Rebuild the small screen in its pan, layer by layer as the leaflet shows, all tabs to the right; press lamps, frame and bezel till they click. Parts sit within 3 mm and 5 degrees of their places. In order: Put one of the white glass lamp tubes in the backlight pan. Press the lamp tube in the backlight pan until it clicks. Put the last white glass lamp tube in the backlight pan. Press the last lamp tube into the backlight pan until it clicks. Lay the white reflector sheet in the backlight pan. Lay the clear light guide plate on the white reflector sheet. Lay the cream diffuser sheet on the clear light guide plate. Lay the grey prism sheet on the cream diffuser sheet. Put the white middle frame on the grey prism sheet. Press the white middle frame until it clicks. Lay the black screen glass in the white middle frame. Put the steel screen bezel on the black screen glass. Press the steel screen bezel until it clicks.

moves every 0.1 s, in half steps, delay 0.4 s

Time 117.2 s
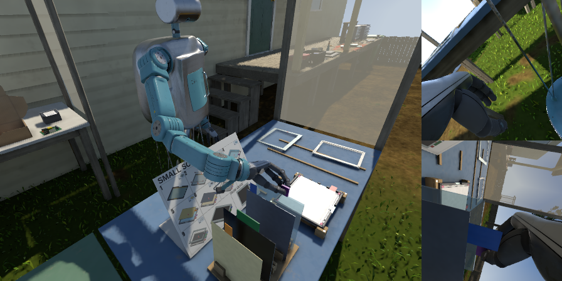C530 R553614373576552460553487584003t515536625i521554627m504555626e460587424 L499706591500600500415500553040t515481625i521425625m504425626e459596637

Rt505537480i496474486
Rt505535481
R500498500
R500488500i497474486
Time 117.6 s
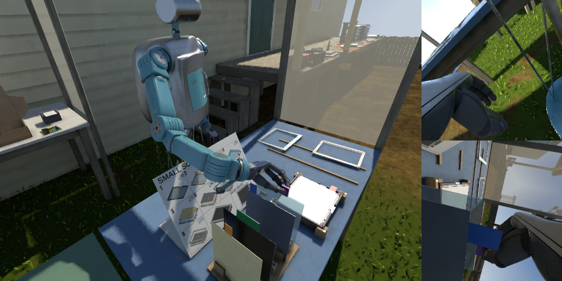C530 R553615373576552460553487584000t515539624i521554626m505554625e460587424 L499706591500600500415500553040t515481625i521425625m504425626e459596637

R500476500
R500460500
R498446500
R498422500
R500402500500502498500
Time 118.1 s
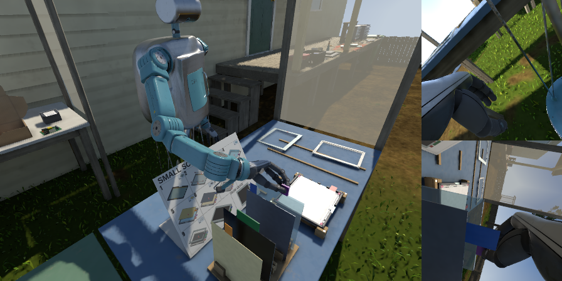C530 R553612373576552460553487584000t515539624i521553626m505554625e460586423 L499706591500600500415500553040t515481625i521425625m504425626e459596637

R500392500500506498500
R496392501500510500500
R491390504500512500500
R487390504500512500500
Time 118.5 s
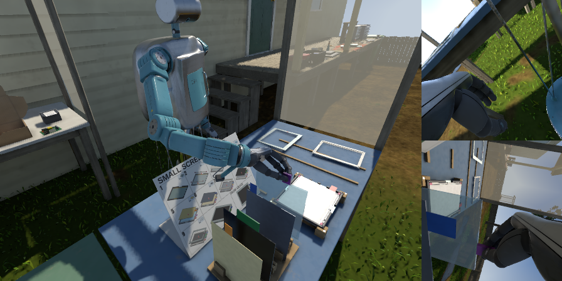C530 R553597373575551459554487583000t515539624i521553626m505554625e457584421 L499706591500600500415500553040t515481625i521425625m504425626e459596637

R478392504500514498500
R470396503500514498500
R462398503500514500500
R454402504500514500500
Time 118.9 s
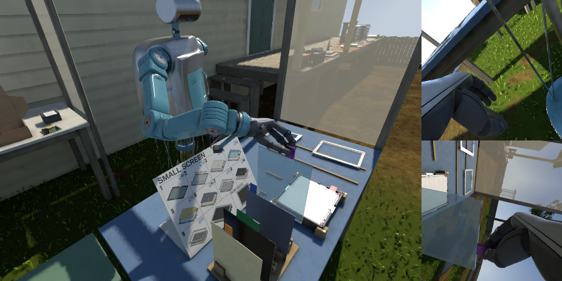C530 R552574373572551453561488579000t515539624i521553626m505554625e454578416 L499706591500600500415500553040t515481625i521425625m504425626e459596637

R444408506500514498500
R434412506498514498500
R426420507500512500500
R420426508500512500500
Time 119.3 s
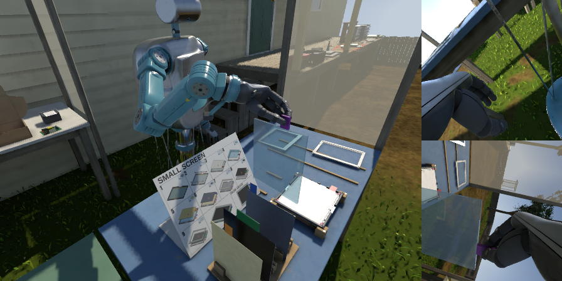C530 R544552374566551445569488572000t515539624i521553626m505554625e449570411 L499706591500600500415500553040t515481625i521425625m504425626e459596637

R416434507500514500500
R410442508500514500500
R406450509500512500500
R402456507500512500500
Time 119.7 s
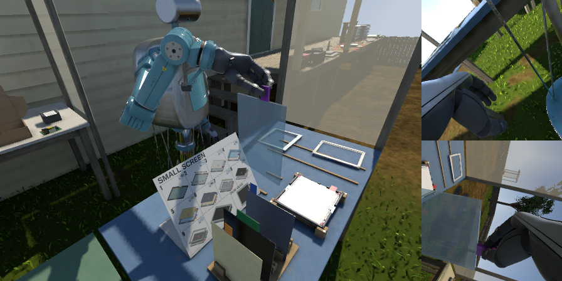C530 R528535375561550438575488564000t515539624i521553626m505554625e440564408 L499706591500600500415500553040t515481625i521425625m504425626e459596637

R400460508500512500500
R398466508500512502500
R396472509500512502500
R394478509500510502500
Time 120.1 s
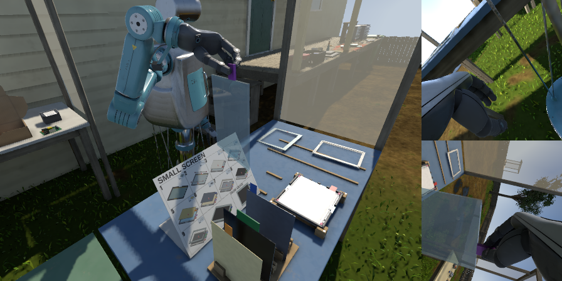C530 R508524376555550433581488557000t515539624i521553626m505554625e433562408 L499706591500600500415500553040t515481625i521425625m504425626e459596637

R394482509500510500500
R394486509500510500500e468494504
R392490509500510502500e450490507
R392494509500510502500e453490508
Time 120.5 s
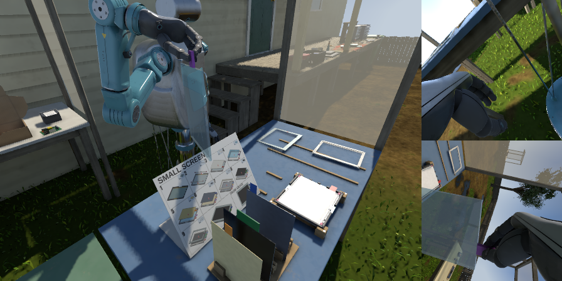C530 R485517378549550428586488550000t515539624i521553626m505554625e430562409 L499706591500600500415500553040t515481625i521425625m504425626e459596637

R394496509500510502500e459494509
R400500508500510502500e450496515
R412502508500508502500e443500520
R428504507500508500500e447502522
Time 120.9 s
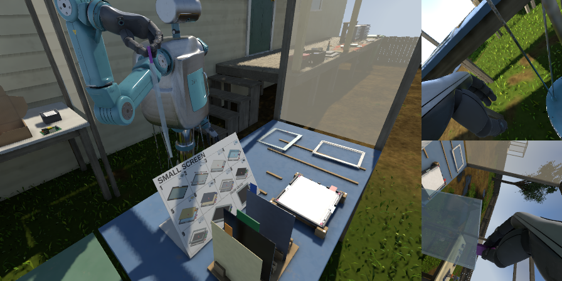C530 R462515380544549425589488544000t515539624i521553626m505554625e423561410 L499706591500600500415500553040t515481625i521425625m504425626e459596637

R458502503e470502514
R486500501e487502506
Re498498500
hold
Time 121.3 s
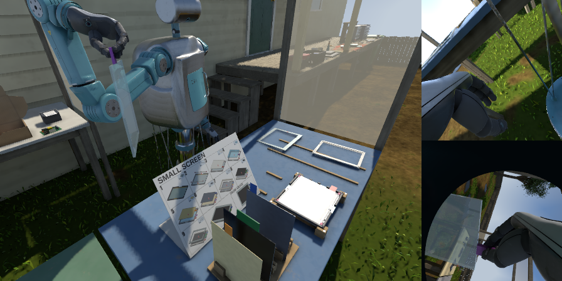C530 R443516382539549422592488538000t515539624i521553626m505554625e412560414 L499706591500600500415500553040t515481625i521425625m504425626e459596637

hold
hold
B501501504
B502501511
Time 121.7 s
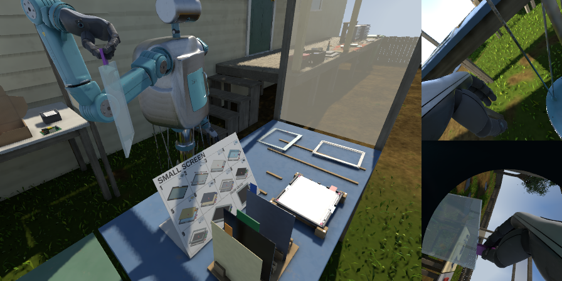C530 R441516382538549422592488537000t515539624i521553626m505554625e411560414 L499706591500600500415500553040t515481625i521425625m504425626e459596637

Rt506536481m500489495 B503502518
B504502526
B506503534
B507504542
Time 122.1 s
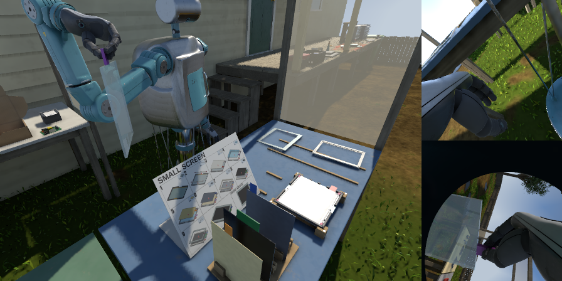C530 R444516382539549422591488539000t515539624i521553626m505554625e413560414 L499706592500600500415500552040t515481625i521425625m504425626e458596637

B508505548
B509506554
B510506559
B511506565
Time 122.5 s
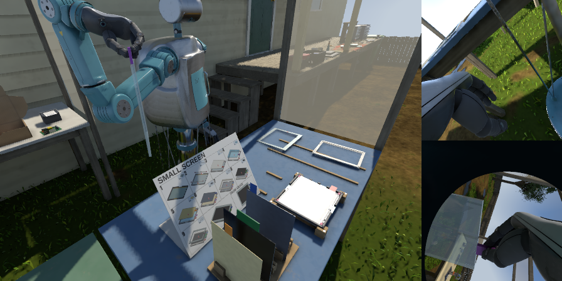C530 R463516382547549427587488548000t515539624i521553626m505555625e429560411 L496706597500600500410500543040t515481625i521425625m504425626e451596637

B512507569
Rm499488494 B512508573
B512508576
B513508578
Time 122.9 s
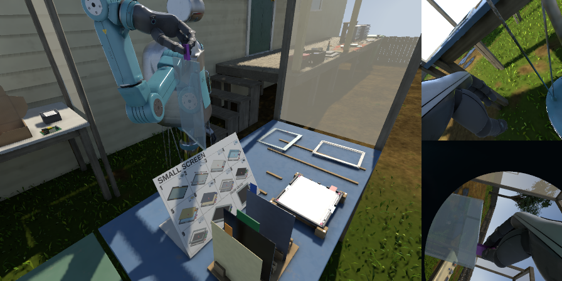C530 R497516387560549437577488563000t515539624i521553626m505555625e458560409 L490706604500600500403500526040t515481625i521425625m504425626e438596636

B513508579
B513508580
B513508579
B513508578
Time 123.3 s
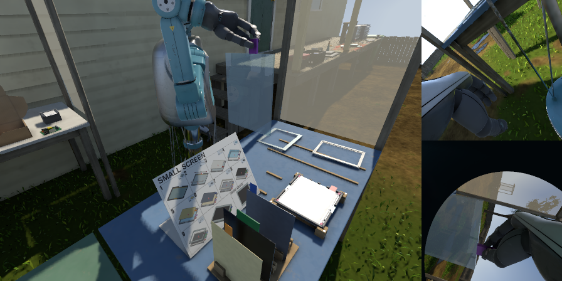C530 R538516403573549452560488579000t515539624i521553626m502554625e495560415 L480706612500600500400500502040t515481625i521425625m504425626e422596631

B513508577
B512508574
B512508571
R496498501 B511507567
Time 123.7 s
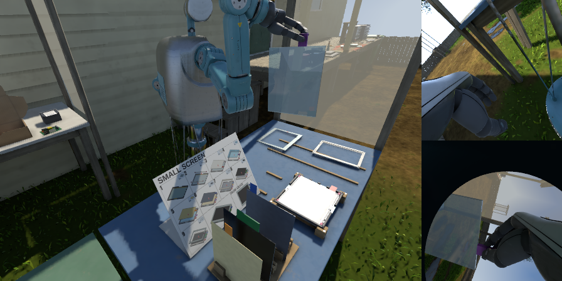C530 R576516429582549472538488592000t515539624i521553626m502554625e531560430 L468706618500600500403500477040t515481625i521425625m504425626e407596622

B510506562
B509505556
B509505550
B508505544
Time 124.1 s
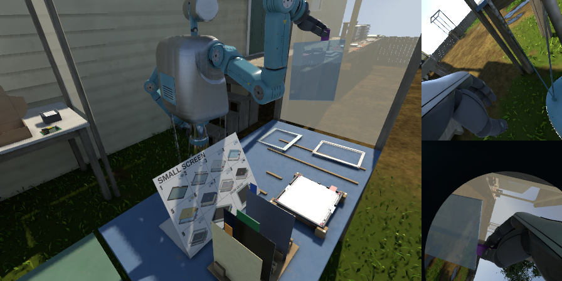C530 R604516461587549491517488598000t515539624i521553626m502554625e560560452 L456706620500600500410500456040t515481625i521425625m504425626e396596610

B506504537
B505503529
B503502522
B502501514
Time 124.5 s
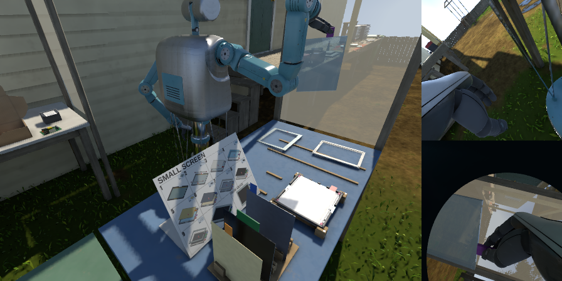C530 R619516487587549505501488599000t515539624i521553626m502554625e577560471 L447706620500600500418500442040t515481625i521425625m504425626e390596601

B501500506
hold
hold
hold
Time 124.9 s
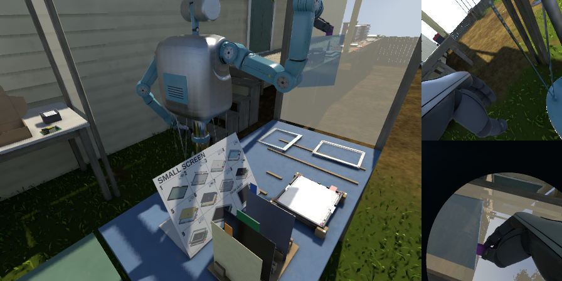C530 R624516499586549511494488599000t515539624i521553626m502554625e583560480 L443706619500600500423500436040t515481625i521425625m504425626e387596596

hold
hold
R490516477500502500500e482518489
R481536451500506500500e464532478
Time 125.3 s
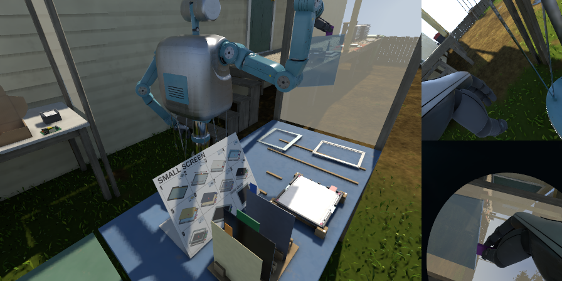C530 R624516499586549511494488599000t515539624i521553626m502554625e584560480 L443706619500600500423500436040t515481625i521425625m504425626e387596596

R472550432500508500500t505536480i498473485e448544473
R468556422500508500500e440544472
R467560421500508500500e428546472
R467562421500508500500e415544470
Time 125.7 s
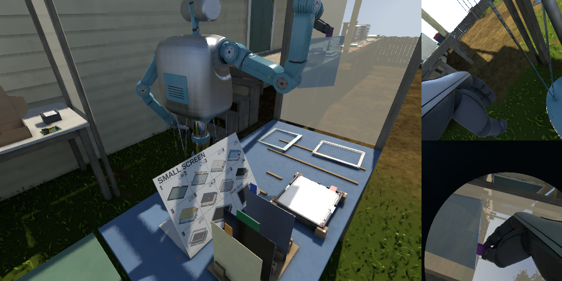C530 R622519494587549510495488599000t515539624i521553626m502554625e580564478 L443706620500600500423500436040t515481625i521425625m504425626e387596596

R467562419500508500500e403538469
R467560419500510500500e397532472
R467560419500510500500e394522476
R467560421498510500500e395514480
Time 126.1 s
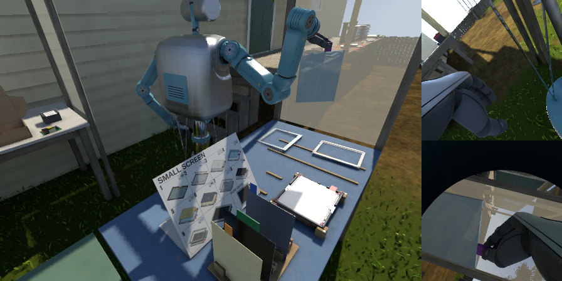C530 R615534475587549504502488599000t515539624i521553626m502554625e565574472 L443706619500600500423500436040t515481625i521425625m504425626e388596596

R465562421498510500500e398504486
R465562421500510500500e404496489
R465562419500510500500e424494495
R467562421500510500500e441494498
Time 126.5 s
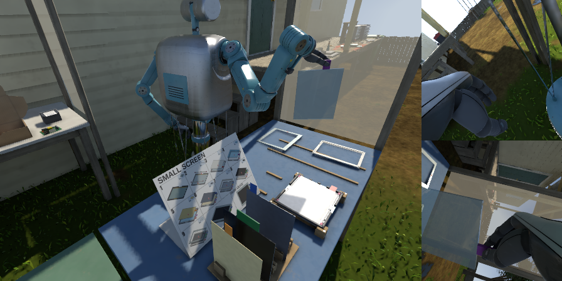C530 R609546459587549499508488599000t515539624i521553626m502554625e543579467 L443706619500600500423500436040t515481625i521425625m504425626e387596596

R468562422500512500500e453492498
R467562421500512500500e467492500
R465562421498512500500e486494499
R466564423498514500500e493494497
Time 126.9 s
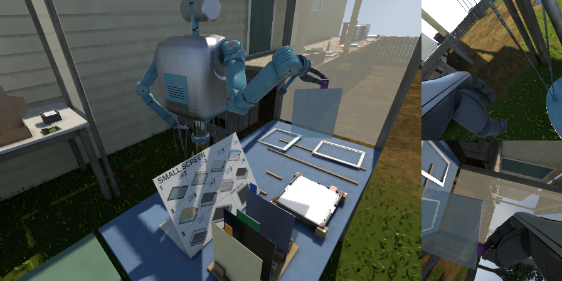C530 R602559442587548493515488598000t514539624i521553626m502554625e526578465 L443706619500600500423500436040t515481625i521425625m504425626e387596596

R466564425500514500500
R466564425500516500500
R466564425500518500500
R466564425498520500500
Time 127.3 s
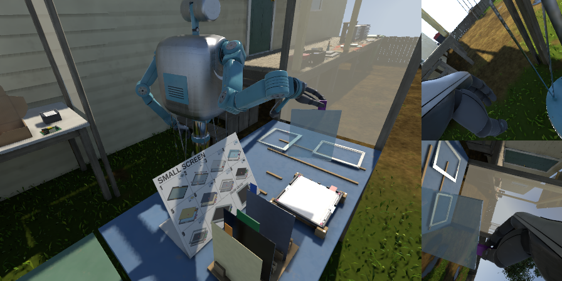C530 R595573425587548485523488597000t515539624i521553626m502554625e522576465 L443706619500600500423500436040t515481625i521425625m504425626e387596596

R467566429498522500500t504536480
R466568437500526502500
R471556452500526502500
R480540469498522500500
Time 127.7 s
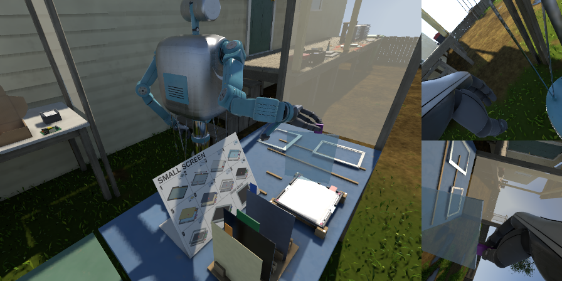C530 R587587408585547475535488593000t514539624i521553626m502554625e522572463 L443706619500600500423500436040t515481625i521425625m504425626e387596596

R489520484498514500500
R497504494500506500500
hold
hold
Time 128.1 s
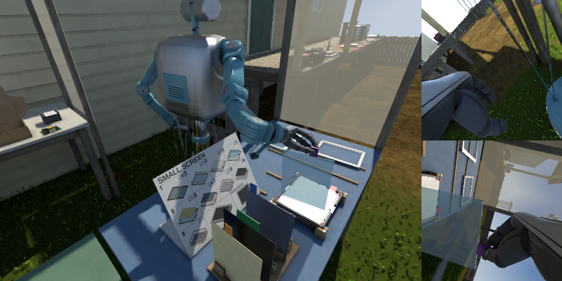C530 R581599397579547460550488586000t514539624i521553626m502554625e523571462 L443706619500600500423500436040t515481625i521425625m504425626e387596596

hold
hold
hold
hold
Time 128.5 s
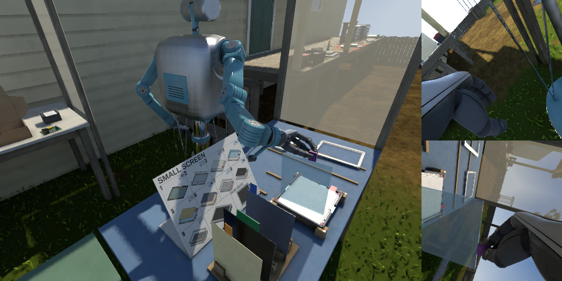C530 R581600396578547458552488584000t514539624i521553626m502554625e523572462 L443706619500600500423500436040t515481625i521425625m504425626e387596596

hold
R502512502498506502500
R505524503495512505500
R503530504497512505500
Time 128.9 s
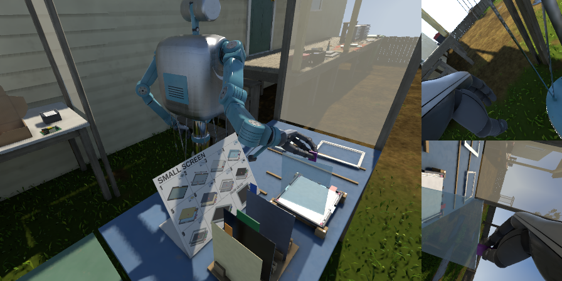C530 R581600396578547458552488584000t514539624i521553626m502554625e523572462 L443706619500600500423500436040t515481625i521425625m504425626e387596596

R501524504
R495514505m503488493
R491508508
R494510501502500502500
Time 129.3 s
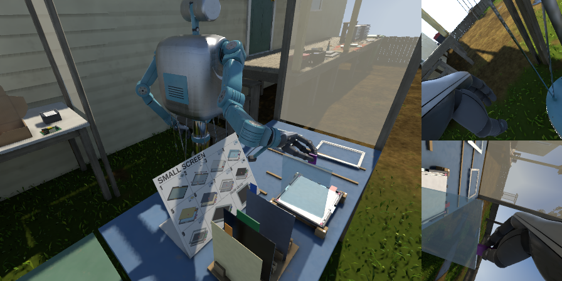C530 R581604396574548453558492581000t514539624i521553626m502554625e520578466 L443706619500600500423500436040t515481625i521425625m504425626e387596596

R503514491505500505500t505535481i498473485m500489495
R511514484505500507500
R518514487506500509500
R528514507499500514500
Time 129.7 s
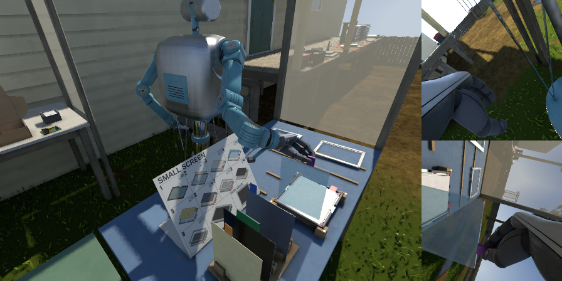C530 R580606397573548452558491581000t514539624i521553626m506554625e520579467 L443706619500600500423500436040t515481625i521425625m504425626e387596596

R538512532489500518500
R548516550482500522500
R555522557476500525500
R557528557474500527500
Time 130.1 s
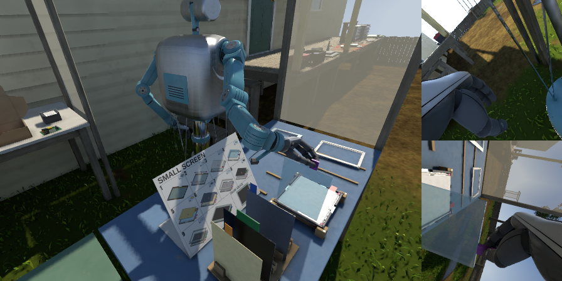C530 R585608395570554453559493581000t514539624i521553626m506554625e524576464 L443706619500600500423500436040t515481625i521425625m504425626e388596596

R555532555474500527500
R552538554474500527500
R550540552472500527500e508526523
R547546548472500527500t506536481m499488494
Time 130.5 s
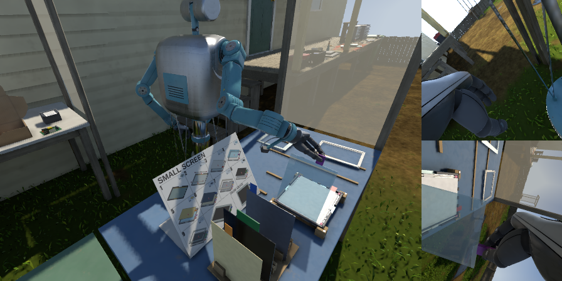C530 R596610406561556444558517580000t514539624i521553625m506554626e520587472 L443706620500600500423500436040t515481625i521425625m504425626e387596596

R545550547472500527500
R543554545474500527500
R540556542474500527500
R537560538472500527500
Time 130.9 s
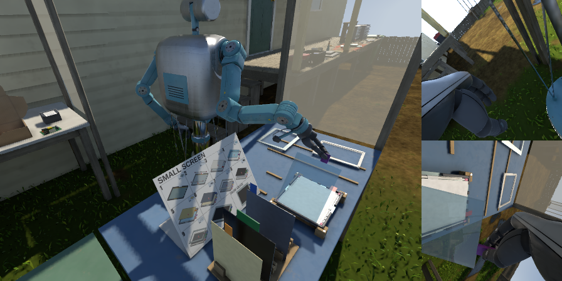C530 R606618417550555432552543573000t514539624i521553625m506554626e521592477 L443706620500600500423500436040t515481625i521425625m504425626e388596596

R535562534472498527500e538522520
R532566533474498527500
R530570529474500527500t507536481m500488493
R525572524472500525500
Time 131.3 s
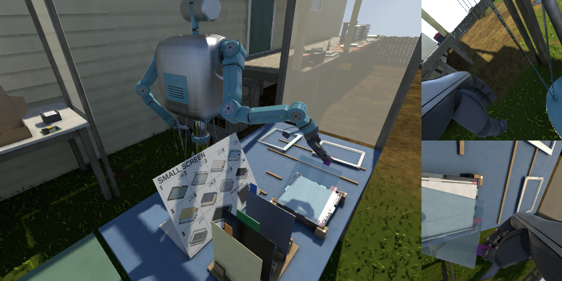C530 R615629426539549422542566562000t514539624i521553625m505555626e526596480 L443706619500600500423500436040t515481625i521425625m504425626e388596596

R520574523472500525500
R515576518472500527500
R515574514474500527500
R510564510478500522500
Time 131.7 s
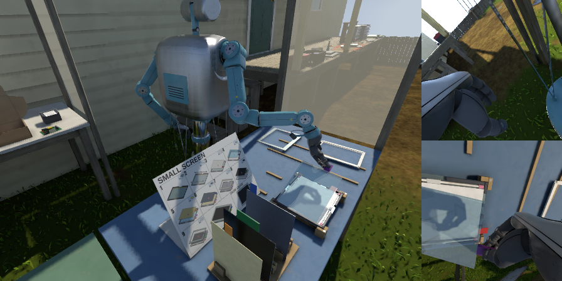C530 R621644432531539413526584547000t514539624i521553625m504555625e536600485 L443706619500600500423500436040t515481625i521425625m504425626e387596596

R507550507482498515500
R503530504492498510500
Re510504512
R500500502500500500500
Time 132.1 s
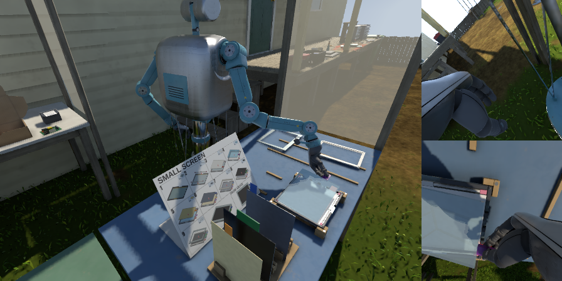C530 R624659435524526407509595529000t514539624i521553625m504555625e548602490 L443706619500600500423500436040t515481625i521425625m504425626e387596596

hold
hold
R502488500504498497500t508536481m501487493
R502474498507496493500
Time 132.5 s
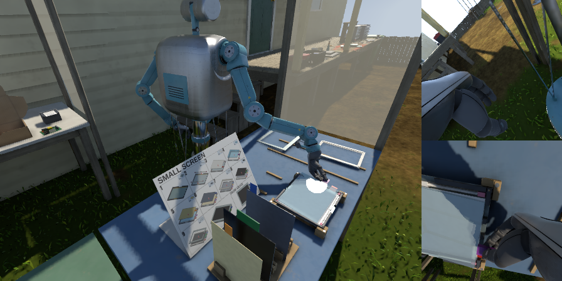C530 R624662435524523406505597525000t514539624i521553625m504555625e551603493 L443706619500600500423500436040t515481625i521425625m504425626e387596596

R499456494514496485500
R495442493519498480500
R490430490524500477500
R487424486528500475500
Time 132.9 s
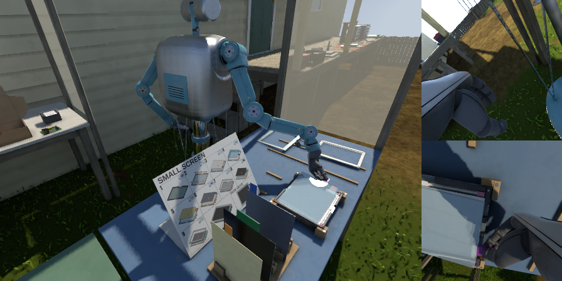C530 R624660436526525407507596528000t514539624i521553625m504555625e549602492 L443706619500600500423500436040t515481625i521425625m504425626e387596596

R482422479528500473500
R477426474528500473500
R472428468528500473500e454484480
R467432465528500473500
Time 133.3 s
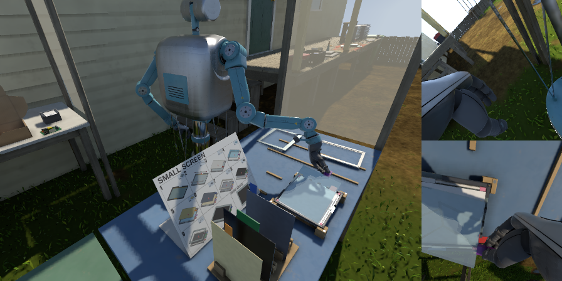C530 R623646434531536412522587544000t514539624i521553625m504555625e538600486 L443706619500600500423500436040t515481625i521425625m504425626e387596596

R463436462528500473500
R460440458528502473500
R457446455528502473500
R455450453526500473500
